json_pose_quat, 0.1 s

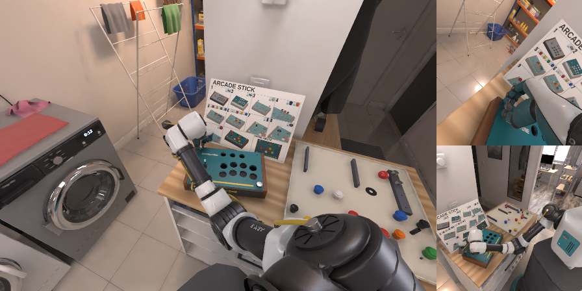R 553 -338 75, 0 1 -100, 67 -74 -1, 13, tips 16 34 124, 24 62 125, 6 62 125, -10 40 58, -21 40 52. Base. Head -38 42. Camera 72 -54 611, 57 -46 -69, -61 -79 2
{"arm": {"position": [0.553, -0.338, 0.075], "rotation": [0.006, -0.932, -0.361, -0.004], "gripper": 0.013, "thumb": [0.016, 0.034, 0.124], "index": [0.024, 0.062, 0.125], "middle": [0.006, 0.062, 0.125], "ring": [-0.010, 0.040, 0.058], "little": [-0.021, 0.040, 0.052]}, "base": [0.000, 0.000, 0.000], "head": [-0.662, 0.733]}

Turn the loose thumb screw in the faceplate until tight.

{"arm": {"position": [0.554, -0.339, 0.076], "rotation": [0.003, -0.992, -0.127, 0.001], "gripper": 0.000, "thumb": [0.017, 0.047, 0.119], "index": [0.022, 0.054, 0.123], "middle": [0.006, 0.055, 0.122], "ring": [-0.010, 0.042, 0.056], "little": [-0.021, 0.041, 0.051]}}
